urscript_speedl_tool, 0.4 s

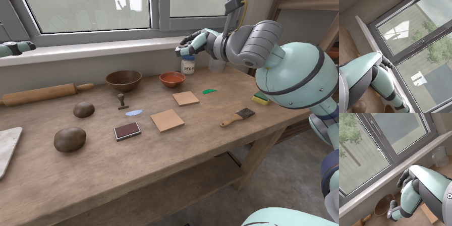R 24 105 450, -88 34 32, 29 -12 95, 24, tips 16 19 106, 17 73 107, 6 43 74, -10 40 66. L -308 60 281, 25 -9 96, 97 4 -25, 72, tips 15 12 123, 15 -106 124, 6 -43 74, -10 -41 66. Camera 363, 0 62 79, 100 -1 0

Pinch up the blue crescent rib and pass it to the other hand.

speedl(in_tool([-0.060, -0.035, 0.121, 0.15, -0.49, -0.42]), a=5) # right
rq_move(214) # right
set_thumb([0.003, 0.012, -0.002]) # right
set_index([0.003, -0.015, -0.005]) # right
set_middle([0.000, 0.000, -0.007]) # right
set_ring([0.000, 0.000, -0.007]) # right
speedl(in_tool([0.000, 0.000, 0.000, 0.00, 0.00, 0.00]), a=5) # left
rq_move(65) # left
set_thumb([0.000, 0.000, 0.000]) # left
set_index([0.000, 0.000, 0.000]) # left
set_middle([0.000, 0.000, 0.000]) # left
set_ring([0.000, 0.000, 0.000]) # left
